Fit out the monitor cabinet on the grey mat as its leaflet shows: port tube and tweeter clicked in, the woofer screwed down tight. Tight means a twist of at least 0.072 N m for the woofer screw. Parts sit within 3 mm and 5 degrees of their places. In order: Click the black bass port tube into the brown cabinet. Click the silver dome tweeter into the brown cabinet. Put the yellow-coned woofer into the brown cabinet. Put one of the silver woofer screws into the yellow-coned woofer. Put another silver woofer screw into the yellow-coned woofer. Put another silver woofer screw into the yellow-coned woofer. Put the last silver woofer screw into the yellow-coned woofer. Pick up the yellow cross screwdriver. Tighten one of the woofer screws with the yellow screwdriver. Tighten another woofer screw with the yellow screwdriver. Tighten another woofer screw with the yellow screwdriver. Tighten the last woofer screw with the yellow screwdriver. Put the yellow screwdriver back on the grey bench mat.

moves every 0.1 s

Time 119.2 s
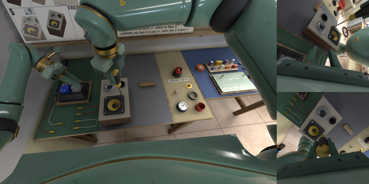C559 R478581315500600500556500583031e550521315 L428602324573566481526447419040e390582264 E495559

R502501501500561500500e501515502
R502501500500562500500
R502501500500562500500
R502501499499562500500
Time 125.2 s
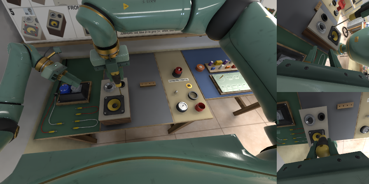C559 R478581315500600500598500520031e551526316 L428602324573566481526447419040e390582264 E495559

R501500499500517500500
R501500499500516500500
R500500499500516500500
R500500499499517500500
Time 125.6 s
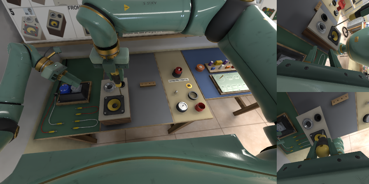C559 R478581315500600500600500495031e551527316 L428602324573566481526447419040e390582264 E495559

R501500499499517500500
R501500499500517500500
R501500499500517500500
R500500499499516500500
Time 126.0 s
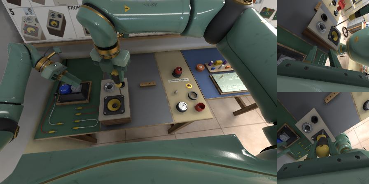C559 R479581315500600500596500470031e551529316 L428602324573566481526447419040e390582264 E495559

R500500499499516500500
R500500499500517500500
R501500499500517500500
R501500499499517500500
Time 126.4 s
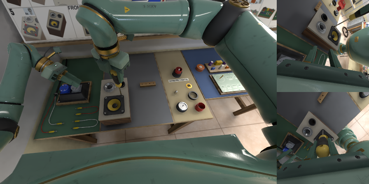C559 R479581315501600500587500451031e551530316 L428602324573566481526447419040e390582264 E495559

R501500499499517501500
R500500498500517500500
R500500498500516500500e499509500
R500500499499516500500
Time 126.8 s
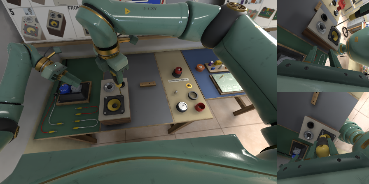C559 R479581314501600501570500429031e551532316 L428602324573566481526447419040e390582264 E495559

R501500499499517501500
R501500499499517501500
R500500498500517501500
R499500498500517500500
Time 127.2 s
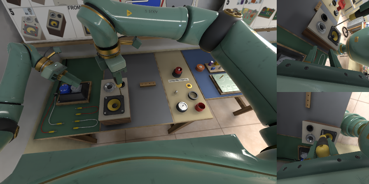C559 R479581314500600500553500415031e551535316 L428602324573566481526447419040e390582264 E495559

R499500499499516500500
R500500499499516501500
R500500499499517501500
R500500498500517501500
